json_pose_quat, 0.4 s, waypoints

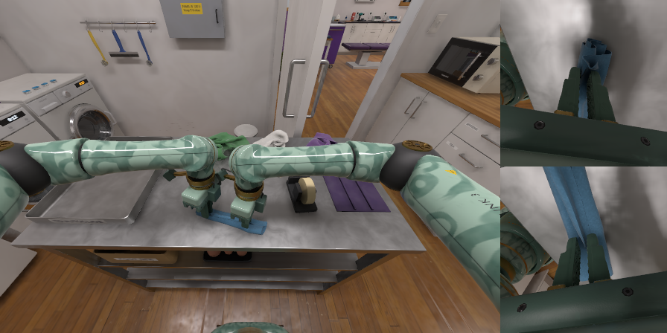R 390 10 26, -13 5 -99, 93 -35 -14, 10. L 422 130 26, -13 5 -99, 92 -36 -14, 11. Base. Head 0 45. Camera 163 0 477, 71 0 -71, 0 -100 0
{"right": {"position": [0.390, 0.010, 0.026], "rotation": [0.057, -0.819, -0.569, 0.039], "gripper": 0.010}, "left": {"position": [0.422, 0.130, 0.026], "rotation": [0.059, -0.825, -0.561, 0.040], "gripper": 0.011}, "base": [0.000, 0.000, 0.000], "head": [0.000, 0.786]}

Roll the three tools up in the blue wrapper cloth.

{"right": {"position": [0.390, 0.010, 0.023]}, "left": {"position": [0.422, 0.130, 0.022]}, "head": [-0.001, 0.786]}
